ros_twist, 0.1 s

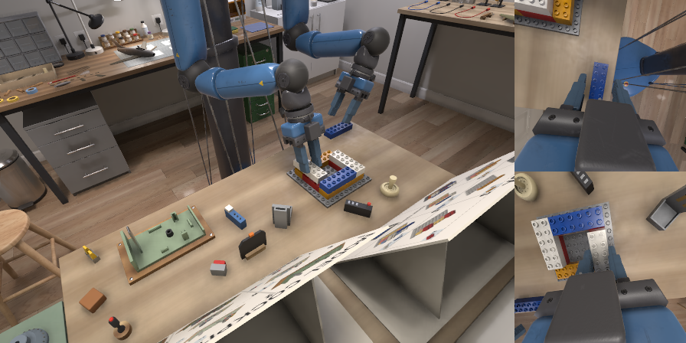R 433 -193 59, 33 -8 -94, -24 -97 0, 30. L 373 56 62, -12 -46 -88, -97 26 0, 50. Base. Camera 730 -670 530, -54 52 -66, 74 67 -8

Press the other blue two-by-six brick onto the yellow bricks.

right_twist: {linear: {x: 0.005, y: -0.002, z: -0.001}, angular: {x: 0.00, y: 0.00, z: 0.00}}
right_gripper: {position: 0.021}
left_twist: {linear: {x: 0.000, y: 0.000, z: 0.000}, angular: {x: 0.00, y: 0.00, z: 0.00}}
left_gripper: {position: 0.050}
cmd_vel: {linear: {x: 0.000, y: 0.000}, angular: {z: 0.00}}
